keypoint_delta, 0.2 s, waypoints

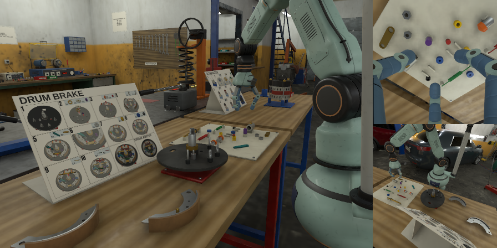R 244 216 1132, 0 100 -1, -96 0 28, 62, tips 0 -39 147, 34 19 147, -33 20 147. Base. Camera 355, 0 25 97, 100 1 0

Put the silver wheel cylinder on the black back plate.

R528514541501499489501500514t500500500i500500500m500500500 B500500500
